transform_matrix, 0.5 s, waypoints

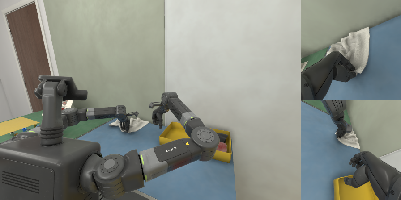R 566 -261 131, 0 0 -100, 73 68 0, 44, tips 15 17 124, 21 77 126, 4 77 125, -13 77 122, -28 79 109. L 656 -2 17, 2 1 -100, -96 -28 -3, 4, tips 15 -33 126, 21 -52 126, 4 -52 126, -12 -47 122, -27 -49 109. Base. Camera -219 -439 523, 93 26 -27, 26 -96 -3
right matrix: -0.683 0.730 -0.002 0.566 0.730 0.683 0.000 -0.261 0.001 -0.002 -1.000 0.131; gripper: 0.044; thumb: 0.015 0.017 0.124; index: 0.021 0.077 0.126; middle: 0.004 0.077 0.125; ring: -0.013 0.077 0.122; little: -0.028 0.079 0.109
left matrix: 0.276 -0.961 0.025 0.656 -0.961 -0.276 0.005 -0.002 0.002 -0.025 -1.000 0.017; gripper: 0.004; thumb: 0.015 -0.033 0.126; index: 0.021 -0.052 0.126; middle: 0.004 -0.052 0.126; ring: -0.012 -0.047 0.122; little: -0.027 -0.049 0.109
base: 0.000 0.000 0.000

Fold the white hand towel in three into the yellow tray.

right matrix: -0.696 0.718 -0.004 0.565 0.718 0.696 0.001 -0.256 0.003 -0.002 -1.000 0.130; gripper: 0.060; thumb: 0.015 0.009 0.124; index: 0.021 0.085 0.126; middle: 0.004 0.084 0.125; ring: -0.013 0.085 0.122; little: -0.028 0.087 0.109
left matrix: 0.237 -0.971 0.022 0.634 -0.972 -0.237 0.009 0.005 -0.004 -0.023 -1.000 0.022; gripper: 0.000; thumb: 0.016 -0.051 0.121; index: 0.020 -0.042 0.123; middle: 0.004 -0.049 0.124
